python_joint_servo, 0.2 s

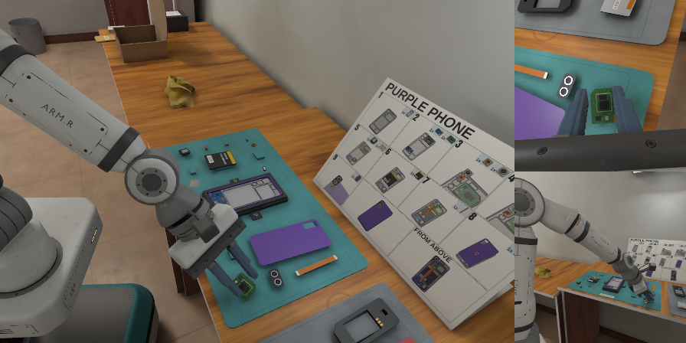R joints 15 3 124 -36 15 68, 554 -168 36, 58 -31 -75, -70 -67 -26, 27. Torso joints 280. Base. Camera 529 -441 513, 9 75 -66, 100 -7 6
arm.servo_j([0.263, 0.060, 2.164, -0.620, 0.264, 1.186])
arm.gripper.move(0.027)
torso.move(0.280)
base.move(0.000, 0.000, 0.000)

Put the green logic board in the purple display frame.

arm.servo_j([0.263, 0.074, 2.175, -0.678, 0.243, 1.246])
